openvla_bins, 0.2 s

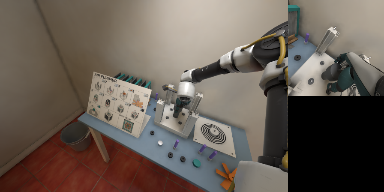R 219 69 702, -4 77 64, 48 -54 69, 71, tips 15 3 124, 24 89 126, 6 90 125, -10 40 66, -21 39 60. Base. Head -24 34. Camera 618, 4 -77 -63

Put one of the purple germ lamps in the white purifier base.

128 128 128 128 128 128 161 128 130 128 128 126 128 128 126 128 128 128 128 128 128 128 128 128 128 128 128
